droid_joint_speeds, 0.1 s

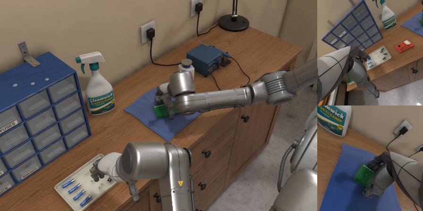R joints 33 11 -48 84 -6 -92 82, 654 -79 21, 0 0 -100, 86 -51 0, 77, tips 11 4 134, 25 98 136, 6 97 136, -11 98 132. L joints 2 43 -12 139 25 -91 39, 484 338 162, 0 0 -100, -100 0 0, 104, tips 9 10 133, 25 -112 135, 6 -113 135, -11 -113 131. Torso joints 796. Base. Camera 93 648 904, 46 -56 -69, -79 -62 -2

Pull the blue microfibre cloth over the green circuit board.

[0.02, 0.01, 0.02, -0.04, 0.02, 0.03, -0.02, 0.26, 0.000, 0.000, 0.000, 0.000, 0.000, 0.000, 0.000, 0.000, 0.000, 0.000, 0.000, 0.000, 0.00, 0.00, 0.00, 0.00, 0.00, 0.00, 0.00, 0.00, 0.000, 0.000, 0.000, 0.000, 0.000, 0.000, 0.000, 0.000, 0.000, 0.000, 0.000, 0.000, 0.000, 0.000, 0.000, 0.00]
